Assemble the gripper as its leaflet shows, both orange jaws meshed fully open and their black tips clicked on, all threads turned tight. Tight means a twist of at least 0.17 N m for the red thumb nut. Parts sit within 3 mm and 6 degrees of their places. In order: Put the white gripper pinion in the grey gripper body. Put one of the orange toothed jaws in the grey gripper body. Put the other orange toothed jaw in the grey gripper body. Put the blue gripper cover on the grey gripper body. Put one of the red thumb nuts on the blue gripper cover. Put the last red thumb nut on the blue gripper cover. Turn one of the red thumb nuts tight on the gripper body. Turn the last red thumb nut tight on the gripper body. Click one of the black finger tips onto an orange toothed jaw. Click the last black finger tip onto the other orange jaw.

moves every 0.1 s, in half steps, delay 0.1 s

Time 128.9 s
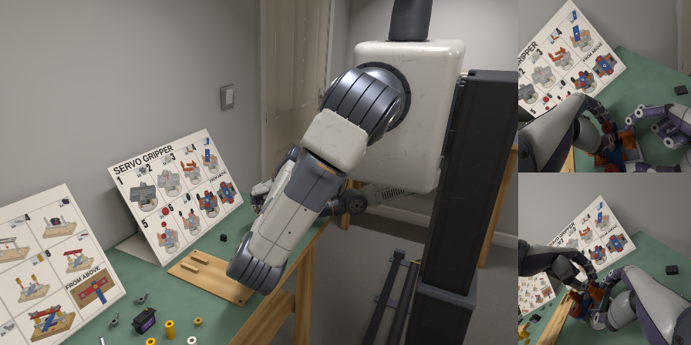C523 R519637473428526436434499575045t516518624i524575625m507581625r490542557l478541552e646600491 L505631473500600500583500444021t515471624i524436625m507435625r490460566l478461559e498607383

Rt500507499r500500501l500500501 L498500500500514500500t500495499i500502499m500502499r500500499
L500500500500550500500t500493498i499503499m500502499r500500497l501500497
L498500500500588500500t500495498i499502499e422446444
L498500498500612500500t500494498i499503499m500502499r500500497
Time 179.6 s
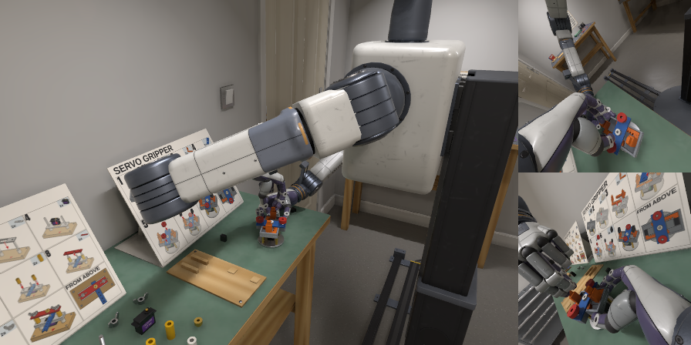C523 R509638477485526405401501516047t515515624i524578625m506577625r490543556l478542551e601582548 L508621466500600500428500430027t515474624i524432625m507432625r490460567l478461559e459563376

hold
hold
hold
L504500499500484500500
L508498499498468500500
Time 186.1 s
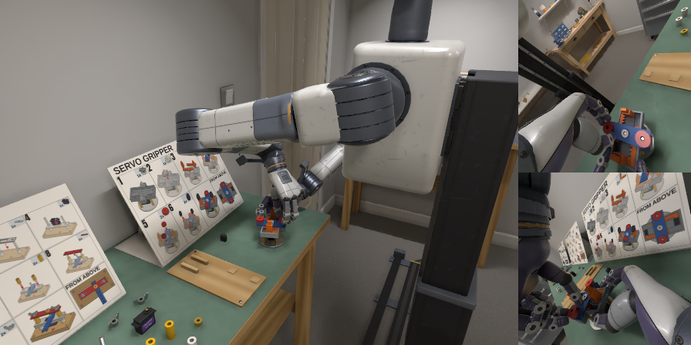C523 R509638477485526405401501516047t515515624i524577625m505577625r490543556l478542551e600582548 L516629464500600500445500583022t516472624i524436625m506435625r490458556l478458551e467553423

L500498500500400500500i500498500m500498500r500502503l501502502e466506418
L500500500500392500500r500502506l501503504
L500500500500388500500r500501505l500501504e469506400
L500500498502390500500t499501500m501499500r500500503l500501503
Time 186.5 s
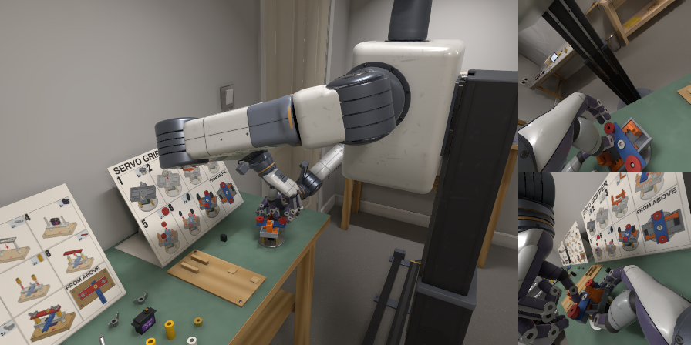C523 R509638477485526405401501516047t515515624i524577625m505577625r490543556l478542551e600582548 L516629464499600499405500531026t516473624i524433625m506433625r490460560l478460554e461555409

L500500498502392500500i500499500r500500502
L500500498502396500500r500500502l500500502e484484417
L500500500502400500500r500500502l501500502e492492426
L502498500502404500500r500500502e507534418
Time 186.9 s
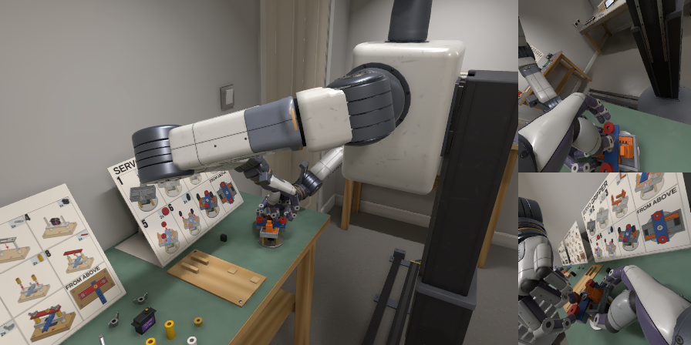C523 R509638477485526405401501516047t515515624i524577625m505577625r490543556l478542551e601582548 L515629464499600499408499460027t515474624i524432625m507432625r490460563l478461556e457554391

L504500499502408498500r500500502l501500502e529588406
Rt500514498m501495499 L502500500502406500500r500500502e551620406
L498500498500402502500l500500502
L498500500500396502500
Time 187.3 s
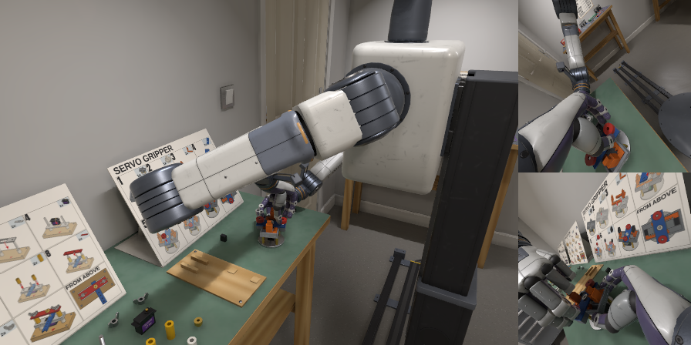C523 R509638477485526405401501516047t515515624i524577625m506577625r490543556l478542551e601582548 L516629464501600499450500413027t515474624i524432625m507432625r490460565l479461559e461567375

L498500502500392502500
L500502502500390502500
L500500502501388504500
L500500500501388504500
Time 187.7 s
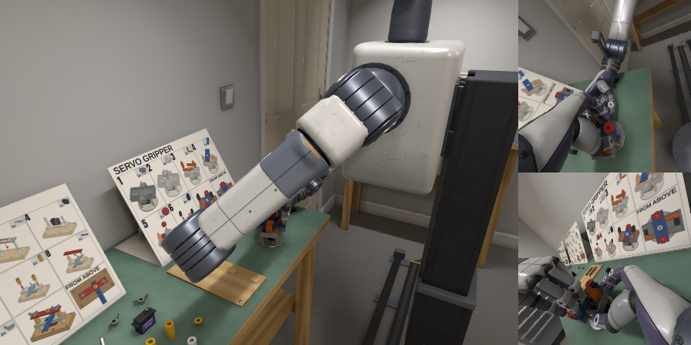C523 R509638477485526405401501516047t515515624i524577625m506577625r490543556l478542551e601582548 L516629464501600499520499402027t515474624i524432625m507432625r490460566l478461560e474586369

L500500500501390504500
L500500500498418502500
L502500500498458502500
hold
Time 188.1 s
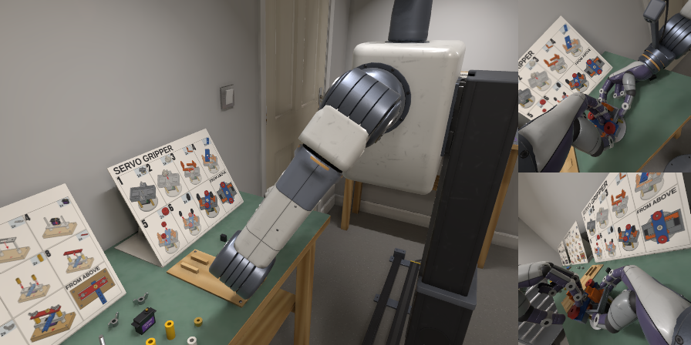C523 R509638477485526405401501516047t515515624i524577625m506577625r490543556l478542551e601582548 L516629464501600501574500433027t515474624i524432625m507432625r490460566l478461560e491603377

hold
hold
L502508502500484500500e512506510
L502516502500472500500t500496500i500503500m500505500e525514516
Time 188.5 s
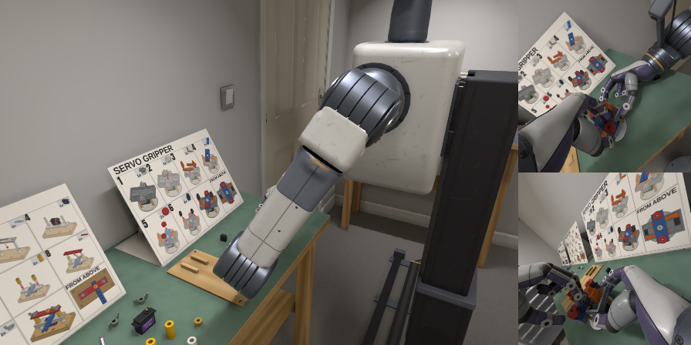C523 R509638477485526405401501516047t515515624i524577625m506577625r490543556l478542551e601582548 L515629464500600500576500435027t515474624i524432625m507432625r490460566l478461560e493604378

L502514500500478500500
L500506500500494500500i500503500m500505500
L498500500500504500500t500497500i500503500m500503500
L500500500500514500500i500503501m500501500
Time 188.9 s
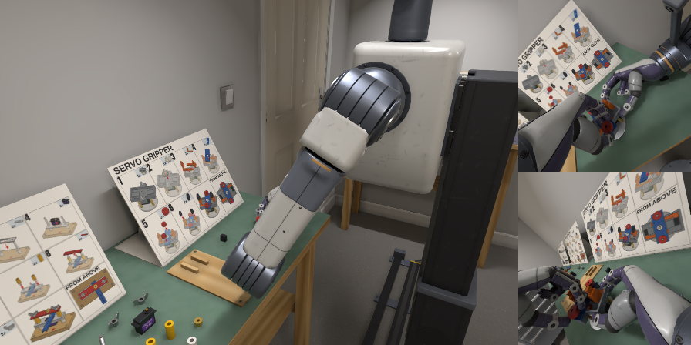C523 R509638477485526405401501516047t515515624i524577625m506577625r490543556l478542551e601582548 L516631464500600500583500444020t515471624i524435625m507436625r490460566l478461560e496606380

L500500500500550500500t500499500i500499500m500501499
L500502500498588500500t501495498i499501499m500503498r500500498l500500498e420440446
Rt502514498 L498500498500610500500t501493498i499502499m500504498r500500497l501500497
L500500498500616498500t500492498m500504499e400402450
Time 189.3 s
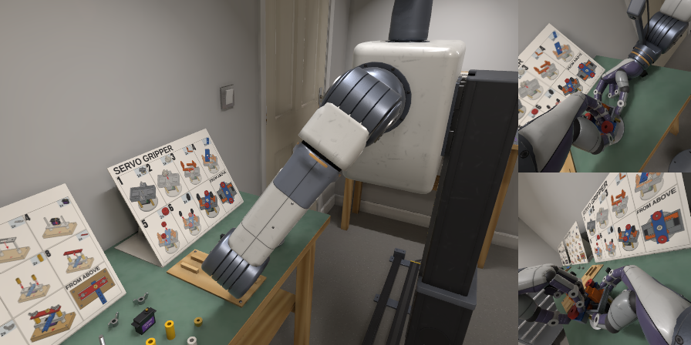C523 R509638477485526405401501516047t515515624i524577625m506577625r490543556l478542551e601582548 L516631464499600499554500416018t516470624i523436625m507437625r490460565l478461559e488600375

L500498498502618498500t499491498i500503500m499505499r500500497l501499497
L500498500500618498500t498490497i500504499m499506498r500500497
L500498500500612498500t498490497m500507498l500500498
L498498502502608498500r500499497l500500498
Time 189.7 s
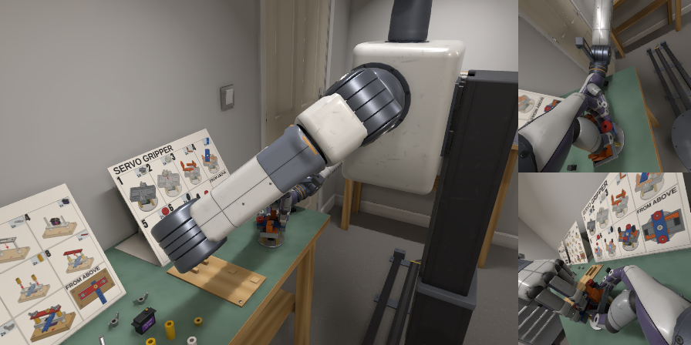C523 R509638477485526405401501516047t515515624i524577625m506577625r490543556l478542551e601582548 L516631464499600499479499402016t516468624i523438625m506437625r490460561l479460555e470581369

L498498502501602496500t499488497i499505499m500508498l500500498
L498498502499598496500m500508497r500499497l500499498e458416574
L500498502500596498500
L500500502500600500500
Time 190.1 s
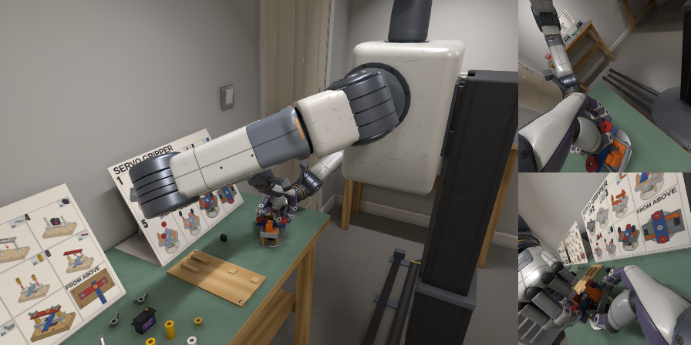C523 R509638477485526405401501516047t515515624i524577625m506577625r490543556l478542551e601582548 L516631464499600499422499438016t516469624i523438625m506438625r490459558l478459553e459563379

L500500502500608498500i500503498r500499499l500499498
L500498500500616498500
L502498502498620498500t498489497i500503499m499507498r500499499e518494608
L502498502498620500500t498488496r500499499
